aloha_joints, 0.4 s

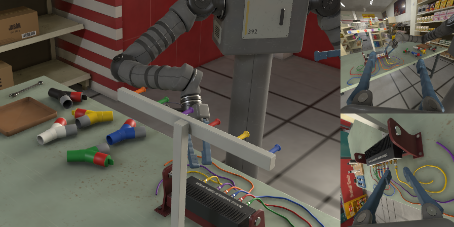R joints 31 54 -30 111 -162 82 72, 626 -353 123, 67 5 -74, -63 -50 -60, 38. L joints 7 32 9 133 -96 84 -74, 390 122 326, 19 -98 -7, -96 -17 -23, 124. Camera 1862 -670 956, -87 16 -47, 17 99 2
[0.129, 0.554, 0.163, 2.329, -1.681, 1.470, -1.294, 1.00, 0.533, 0.947, -0.521, 1.930, -2.833, 1.427, 1.260, 0.30]

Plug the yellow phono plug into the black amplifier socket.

[0.129, 0.554, 0.163, 2.329, -1.681, 1.470, -1.294, 1.00, 0.852, 1.017, -0.793, 1.973, -2.820, 1.737, 1.203, 0.33]
